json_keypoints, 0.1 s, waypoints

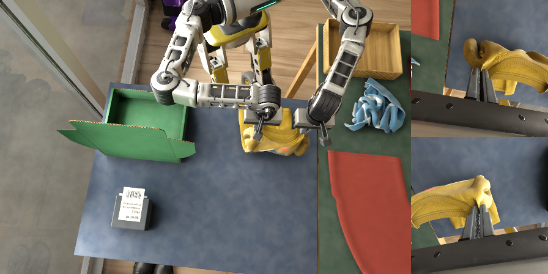R 446 -193 211, 5 -2 -100, -50 -86 0, 4. L 525 -60 211, 3 -2 -100, -50 -86 0, 3. Base. Camera 682 -498 1220, -27 13 -96, 44 90 0
{"right": {"points": [440.3, -190.6, 330.8, 452.2, -182.9, 211.1, 440.0, -203.9, 210.9]}, "left": {"points": [520.5, -57.3, 330.4, 518.9, -70.0, 210.6, 530.4, -50.2, 210.5]}, "base": [0.0, 0.0, 0.000]}

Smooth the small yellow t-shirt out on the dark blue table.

{"right": {"points": [435.4, -202.3, 330.8, 447.2, -194.8, 210.9, 433.5, -217.1, 211.0]}, "left": {"points": [517.5, -71.2, 330.4, 517.0, -83.4, 210.6, 527.5, -66.4, 210.5]}, "base": [0.9, 0.0, 0.020]}
